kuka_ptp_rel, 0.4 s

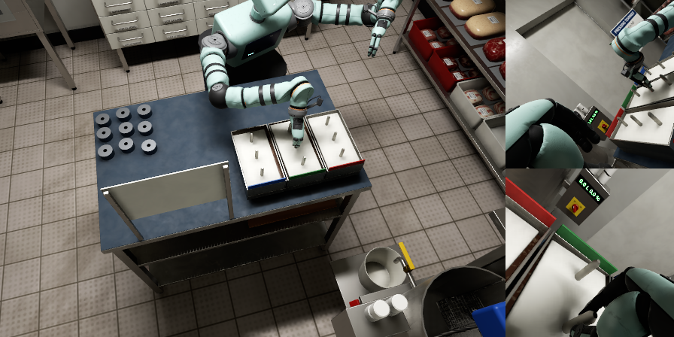R joints 111 54 -62 80 109 -133 129, 681 -201 960, -4 -1 -100, 79 -61 -2, 1, tips 13 29 104, 13 48 105, 5 38 53. L joints 89 70 -14 96 126 -91 25, 586 194 1117, 27 -34 -90, -55 71 -44, 24, tips 12 -21 105, 18 -57 105, 4 -57 105. Torso joints 94. Base. Camera 1218 -752 2075, -42 28 -87, 55 83 0

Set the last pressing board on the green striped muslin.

R: PTP_REL {A1 -1.11, A2 0.17, A3 -0.04, A4 0.87, A5 -1.03, A6 0.94, A7 0.06}
R: GRIP(0.0)
R: SET_thumb({thumb_x 0.8, thumb_y 1.5, thumb_z -0.8})
L: PTP_REL {A1 0.02, A2 -0.04, A3 -0.03, A4 -0.05, A5 -0.02, A6 -0.01, A7 -0.02}
